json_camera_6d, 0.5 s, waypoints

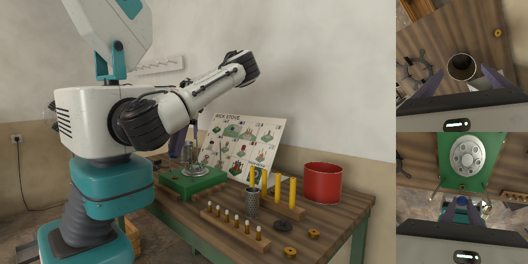R -91 78 885, -23 97 -5, 64 12 -76, 31. L -74 36 1297, 3 98 19, 91 -11 40, 118. Base. Camera 398, -3 -98 -18
{"right": {"position": [-0.091, 0.078, 0.885], "rotation": [0.731, 0.207, 0.650, 0.641, 0.117, -0.758], "gripper": 0.031}, "left": {"position": [-0.074, 0.036, 1.297], "rotation": [-0.415, -0.158, 0.896, 0.909, -0.107, 0.402], "gripper": 0.118}, "base": [0.000, 0.000, 0.000]}

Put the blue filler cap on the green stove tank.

{"right": {"position": [-0.089, 0.146, 0.898], "rotation": [0.730, 0.204, 0.652, 0.642, 0.121, -0.757], "gripper": 0.000}, "left": {"position": [-0.074, 0.036, 1.297], "rotation": [-0.415, -0.158, 0.896, 0.909, -0.108, 0.403], "gripper": 0.118}, "base": [0.000, 0.000, 0.000]}
